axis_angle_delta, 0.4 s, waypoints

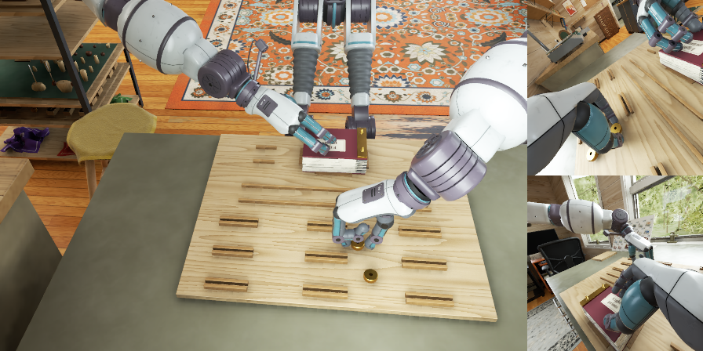R 598 -32 85, -21 69 -70, 89 43 16, 49, tips 23 24 153, 30 93 154, 6 94 155. L 853 48 36, 0 0 -100, 1 100 0, 11, tips 22 -36 153, 23 -81 155, 9 -54 93. Base. Camera 1431 -30 772, -71 -11 -70, -11 99 -5

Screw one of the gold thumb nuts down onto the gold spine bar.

right position: 0.0 -0.1 -0.8; rotation: 0.79 -0.28 0.55 0.4; gripper: 5.3; thumb: -0.5 -0.3 0.0; index: 0.0 -0.1 0.0; middle: 0.0 0.0 0.0
left position: 0.1 0.0 -0.1; rotation: 0.89 -0.45 0.10 0.6; gripper: 0.0; thumb: 0.0 -0.7 -0.2; index: 0.1 1.0 -0.2; middle: 0.0 0.0 -0.4
base: 0.1 0.0 0.0
